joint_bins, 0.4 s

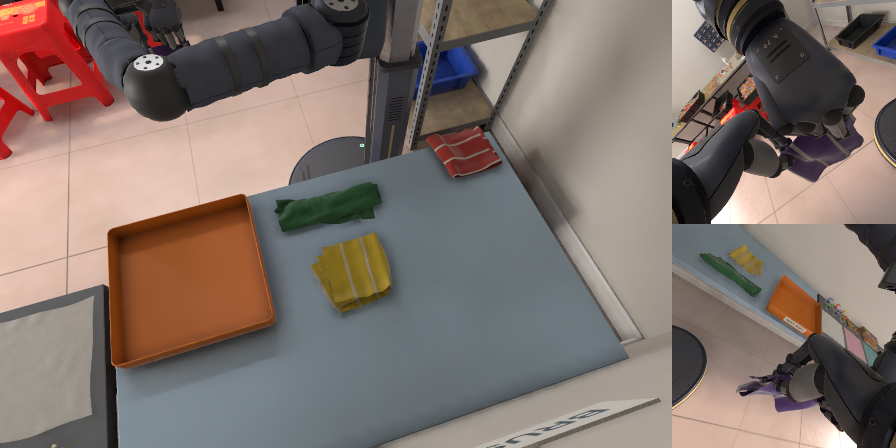R joints 86 35 -81 114 98 -61 -13, 415 1 208, 0 0 -100, -1 100 0, 0, tips 13 34 125, 23 47 124, 4 47 126, -10 43 56, -22 42 51. L joints 100 30 -99 93 118 -54 -35, 510 3 209, 0 0 -100, -1 100 0, 0, tips 16 -34 125, 25 -48 125, 8 -49 126, -10 -43 56, -22 -42 51. Torso joints 658. Base. Camera 154 856 847, -4 -45 -89, -99 15 -3

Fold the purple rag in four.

128 128 128 128 128 128 129 0 128 128 128 128 128 128 128 128 128 128 128 128 128 128 128 128 129 128 129 128 128 128 0 128 128 128 128 128 128 128 128 128 128 128 128 128 128 128 128 128 128 113
